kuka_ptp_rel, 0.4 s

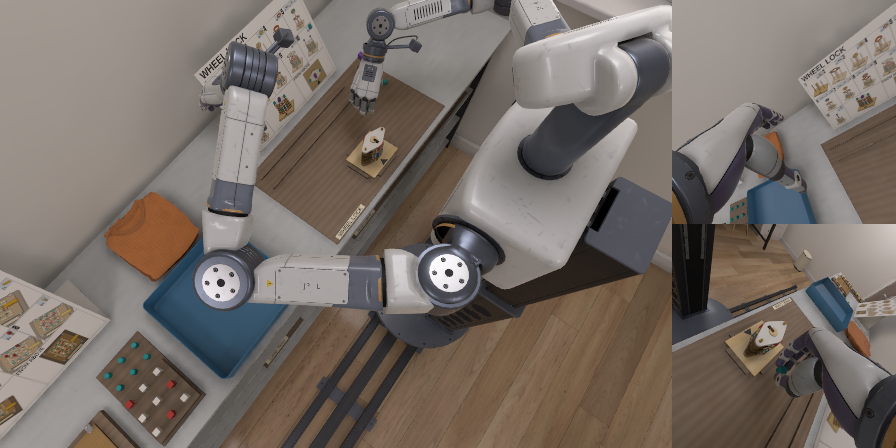R joints 77 54 -93 96 117 -65 -78, 471 -196 975, 0 0 -100, -33 95 -1, 8, tips 15 35 124, 21 56 125, 4 59 125, -12 52 122, -27 55 109. L joints 87 37 -61 104 60 -99 56, 586 144 1243, 0 0 -100, -100 0 0, 96, tips 15 12 123, 21 -106 124, 4 -106 125, -13 -107 122, -28 -104 102. Torso joints 796. Base. Camera 126 401 1880, 22 -25 -94, -81 -59 -3

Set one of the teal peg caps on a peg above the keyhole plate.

R: PTP_REL {A1 -0.20, A2 -5.80, A3 -2.49, A4 10.06, A5 -8.49, A6 8.38, A7 15.93}
R: GRIP(0.0)
R: SET_thumb({thumb_x 0.0, thumb_y 0.8, thumb_z 0.0})
R: SET_index({index_x -0.1, index_y -1.2, index_z -0.1})
R: SET_middle({middle_x 0.7, middle_y -1.9, middle_z -0.9})
L: PTP_REL {A1 -0.09, A2 0.00, A3 -0.06, A4 0.10, A5 -0.08, A6 0.04, A7 0.09}
SET_torso({t1 1.1})
